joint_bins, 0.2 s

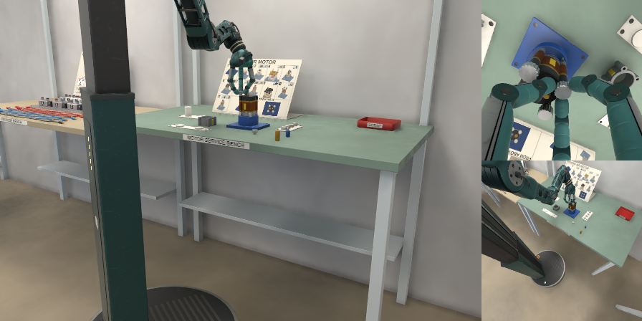R joints -48 36 67 -41 -108 -89, 454 306 1001, 0 0 -100, -57 82 0, 20, tips 0 -18 152, 17 10 153, -16 9 152. Torso joints 826. Base. Camera -300 -1185 1166, 43 86 -26, 89 -45 0

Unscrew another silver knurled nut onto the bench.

128 126 132 128 132 122 7 128 129 126 125 126 126 130 127 126 128 128 128 128
